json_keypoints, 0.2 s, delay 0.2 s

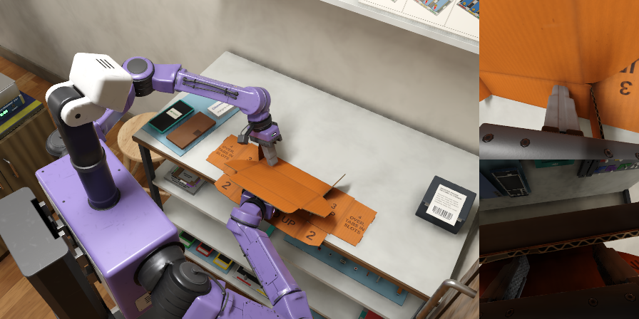R 491 -55 20, 82 39 -42, -43 90 0, 90. L 558 13 38, 3 -41 -91, -4 91 -42, 0. Base. Camera -91 -623 1131, 40 49 -77, 77 -63 0
{"right": {"points": [393.0, -101.7, 70.3, 515.1, -104.2, 20.3, 467.7, -5.1, 20.3]}, "left": {"points": [554.7, 62.4, 147.1, 557.7, 21.8, 33.8, 558.4, 3.6, 42.1]}, "base": [0.0, 0.0, 0.000]}

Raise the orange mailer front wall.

{"right": {"points": [397.3, -102.9, 62.4, 517.7, -106.6, 8.5, 470.7, -7.3, 8.8]}, "left": {"points": [559.0, 64.1, 140.9, 561.5, 17.5, 29.9, 562.1, -0.2, 39.1]}}
